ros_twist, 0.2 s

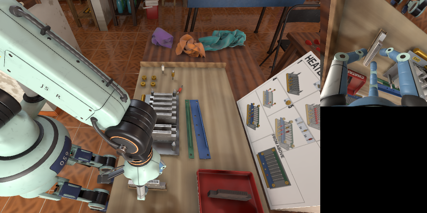R 425 -124 81, 0 -8 -100, 1 100 -8, 34, tips 0 -26 146, 22 12 147, -21 12 147. Base. Camera 488 -250 566, -6 63 -77, 100 5 -3

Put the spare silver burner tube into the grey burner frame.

twist: {linear: {x: 0.000, y: 0.000, z: 0.000}, angular: {x: 0.00, y: 0.00, z: 0.00}}
gripper: {position: 0.024}
thumb: {thumb_x: 0.000, thumb_y: 0.027, thumb_z: -0.002}
index: {index_x: -0.025, index_y: -0.014, index_z: 0.000}
middle: {middle_x: 0.020, middle_y: -0.010, middle_z: 0.001}
cmd_vel: {linear: {x: 0.000, y: 0.000}, angular: {z: 0.00}}
